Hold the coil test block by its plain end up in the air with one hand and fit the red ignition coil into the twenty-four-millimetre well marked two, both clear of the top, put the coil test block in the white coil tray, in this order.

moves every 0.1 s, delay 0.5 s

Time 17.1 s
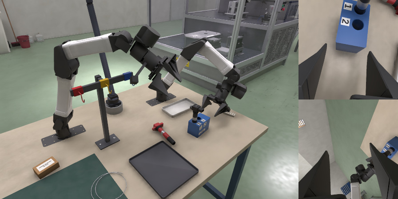C531 R526585412579556476447583518075 L572644455447570452431498572075

R481574530483489526500
R477571527482489525500
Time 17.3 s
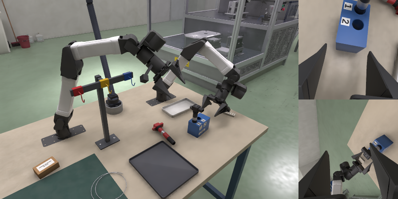C531 R529594423574563478436577504075 L572644455447570452431498572075

R472567523481488525500
R469563521480488524500
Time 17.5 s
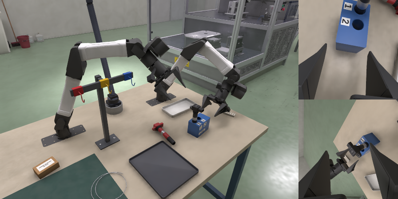C531 R530604431568570478427568492075 L572644455447570452431498572075

R468556517481488522500
R470549513482488519500
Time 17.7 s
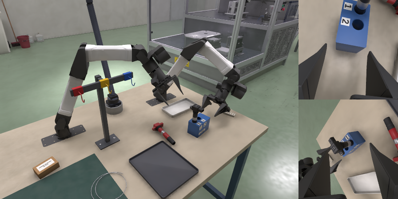C531 R527617438558577475419554480075 L572644455447570452431498572075

R479541506486491514500
R488534501491494509500
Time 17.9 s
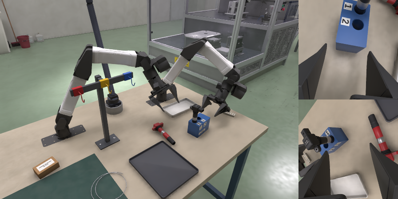C531 R523630443548583470413538468075 L572644455447570452431498572075

R495522500495496505500
hold
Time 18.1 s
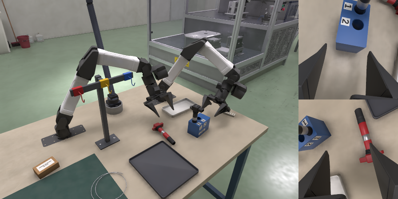C531 R518641447538585463412521458075 L572644455447570452431498572075

R499506499
hold
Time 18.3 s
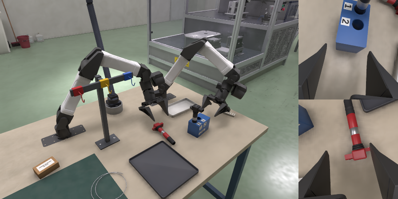C531 R513649450531585457414507450075 L572644455447570452431498572075

R499506499 L499503499
R499512498502500500500 L492507496499499500500
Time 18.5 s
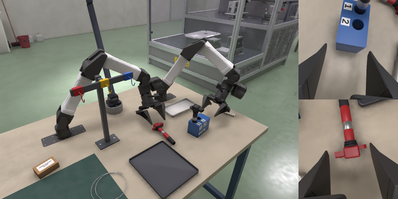C531 R511654450529584455415501447075 L572644455447570452431498572075

R500518498506501500500 L486513493498499498500
R500521496 L482516489
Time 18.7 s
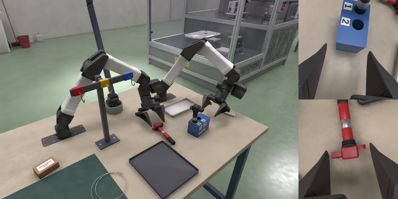C531 R511655450529584455416500446075 L572644455447570452431498572075

R502518494 L483515486
R501514494 L486514487
R499511496500500502500 L488514490499500501500
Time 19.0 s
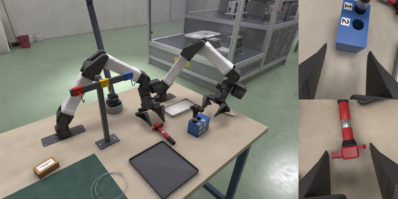C531 R511655450529584455415501447075 L571646454447570452431498572075

R498508498 L492507493
hold
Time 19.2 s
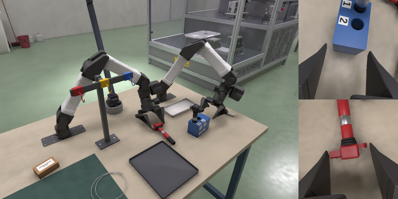C531 R511659449529586459415503447075 L568650453448570451431498572075

hold
hold
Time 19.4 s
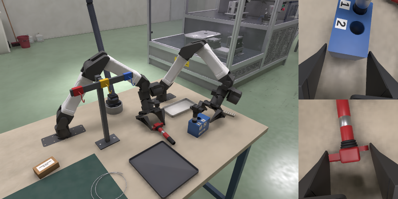C531 R512661449530586459415504447075 L565654451448570451431499572075

R498506498500500502460 L497501500500500501460
R498506498500500502460 L497501500500500501460
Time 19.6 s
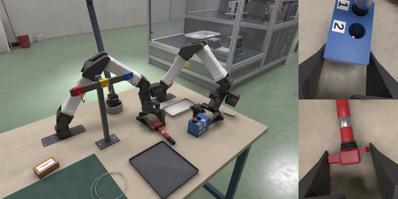C531 R512661448530586459415504447075 L564655449448570451431499572075

R498507499500500502460 L498501499500500501460
R498507499500500502490 L497501499500500501490
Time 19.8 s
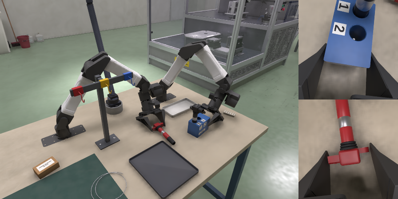C531 R512661448530586459415504447075 L564655449448570451431499572075

R498506498500500502490 L498501499500500501490
R498506498500500502490 L498501500500500501490
hold
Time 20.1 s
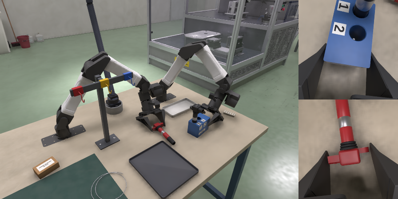C531 R512661448530586459415504447066 L564655449448570451431500572060

R500504498500500501500
R501498498499500500500
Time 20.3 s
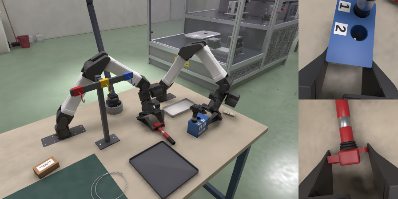C531 R512661448530586459415504447066 L564655449448570451431500572060

R504479498499500498500
R507457498500501495500
R510443500505506491500
R512440501511512485500
R515447504517518481500
R516458507521521479500
R515467509524523480500
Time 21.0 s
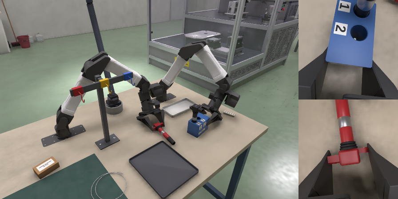C531 R511659448528586458415502447066 L564655449448570451431500572060

R513470510525523482500
R513466512526522482500
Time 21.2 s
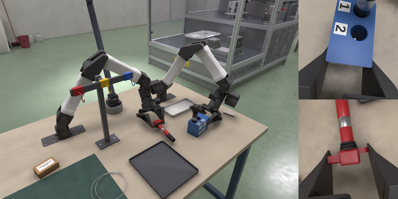C531 R512652448529587461413507451066 L564655449448570451431500572060

R514459514526521481500
R512448518526520481500
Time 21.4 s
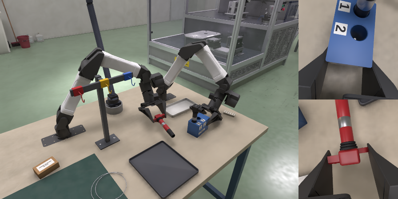C531 R514645450534588467409521464066 L564655449448570451431500572060

R509438521526519480500
R504426523527519480500
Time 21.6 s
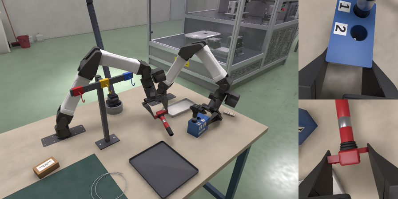C531 R516643452538590476408534482066 L564655449448570451431500572060

R498419522528518480500 L497500499500500502500
R494414523528515480500 L497495497498499503500
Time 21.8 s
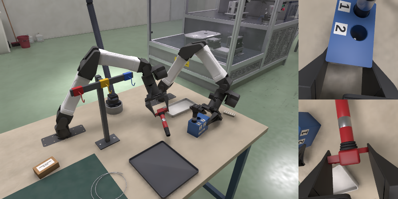C531 R517640455542590486410543503066 L564655449448570451431500572060

R489412523527513480500 L497486495496498504500
R484412520526511481500 L497465492493498505500
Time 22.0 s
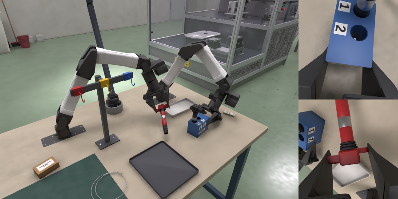C531 R518634459548588495415548522066 L564655449448570451431500572060

R478412517526509482500 L496442489491498505500
R474415513525507483500 L493421489489499504500
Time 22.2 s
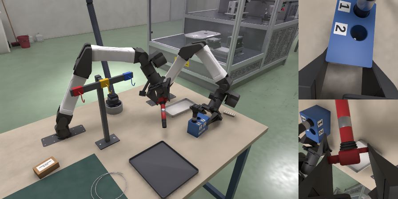C531 R518623463556583502424550541066 L563655449448570451431499572060

R472418510523506484500 L486410489487501501500
R472425508521505485500 L463421492487507499500
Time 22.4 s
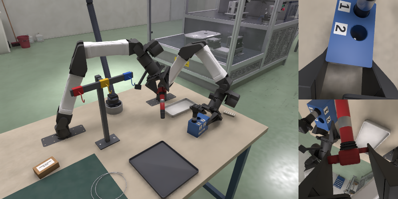C531 R516609467565575510435548558066 L564655449448570451431500572060

R472432507519504486500 L438439496487513498500
R474441505516502488500 L422456501488517499500
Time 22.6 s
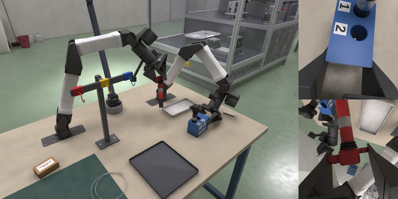C531 R513596471572567517444543570066 L563654449447569451431498572060

R478450503513501489500 L421465507488517500500
R485462501510501491500 L428471512488516500500
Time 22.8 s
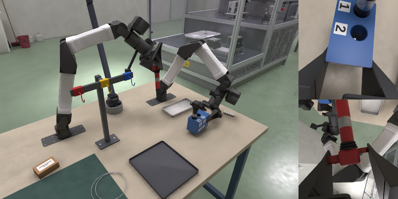C531 R508584473578558522450536579066 L563645449447569451431499573060

L437473514488515501500
L445475514488513503500
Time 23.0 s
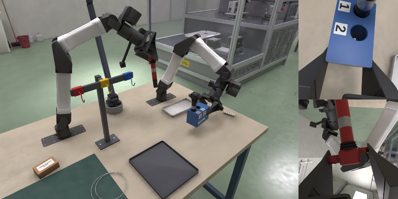C531 R504573475582551526456529585066 L557635448448571452436505577060

L452477513488511504500
L460479511489508505500
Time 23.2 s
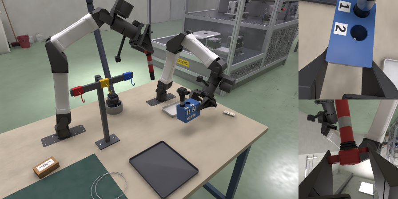C531 R499566476584545529458523588066 L543633450446573458448510585060

L468479507490506506500
L477478502491503508500
